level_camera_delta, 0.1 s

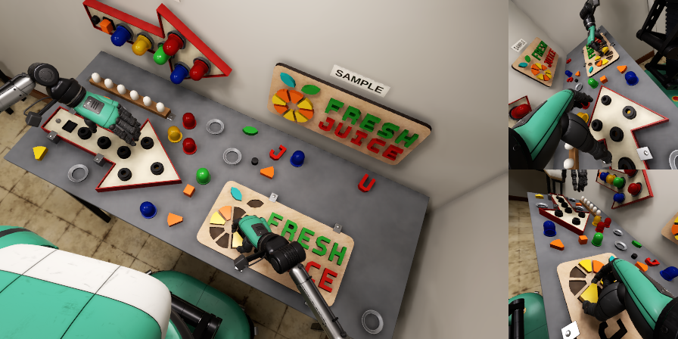R 13 920 199, -34 94 -9, -31 -2 95, 23, tips 15 21 124, 14 72 125, 7 45 63, -10 43 56, -22 41 51. L -332 813 455, 1 100 1, -96 1 27, 96, tips 15 12 123, 21 -106 124, 4 -106 125, -13 -107 122, -28 -104 102. Base. Camera 960, 6 91 41, 100 -7 0

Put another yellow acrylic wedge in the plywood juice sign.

R496500501500497500485t502520495i503481495m500499501r500499500l501499501 L500500500 B500500500
